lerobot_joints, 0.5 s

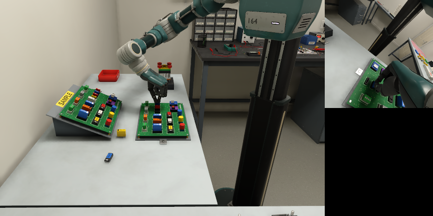R joints 3 60 -21 107 90 -99 -114, 292 -281 52, 0 1 -100, -77 64 0, 0, tips 14 40 124, 17 52 126, 7 44 70, -10 40 63, -21 39 57. Torso joints 825. Base. Camera 876 419 456, -59 -68 -44, -76 65 1
{"j1.pos": 3.0, "j2.pos": 60.2, "j3.pos": -21.0, "j4.pos": 107.0, "j5.pos": 90.1, "j6.pos": -99.4, "j7.pos": -114.0, "grip.pos": 0, "thumb_x.pos": 13.8, "thumb_y.pos": 39.9, "thumb_z.pos": 124.2, "index_x.pos": 16.6, "index_y.pos": 51.6, "index_z.pos": 125.6, "middle_x.pos": 6.7, "middle_y.pos": 43.6, "middle_z.pos": 70.5, "ring_x.pos": -9.9, "ring_y.pos": 40.2, "ring_z.pos": 62.5, "little_x.pos": -21.5, "little_y.pos": 39.4, "little_z.pos": 56.5, "t1.pos": 825.4, "forward.pos": 0.0, "left.pos": 0.0, "turn_left.pos": 0.0}

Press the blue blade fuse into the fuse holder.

{"j1.pos": 3.0, "j2.pos": 60.4, "j3.pos": -20.9, "j4.pos": 107.6, "j5.pos": 90.5, "j6.pos": -99.6, "j7.pos": -112.7, "grip.pos": 0, "thumb_x.pos": 15.7, "thumb_y.pos": 48.5, "thumb_z.pos": 121.8, "index_x.pos": 18.4, "index_y.pos": 42.6, "index_z.pos": 122.8, "middle_x.pos": 6.7, "middle_y.pos": 43.5, "middle_z.pos": 70.7, "ring_x.pos": -10.0, "ring_y.pos": 40.2, "ring_z.pos": 62.5, "little_x.pos": -20.9, "little_y.pos": 39.2, "little_z.pos": 56.4, "t1.pos": 825.5, "forward.pos": -0.2, "left.pos": 0.0, "turn_left.pos": 0.0}
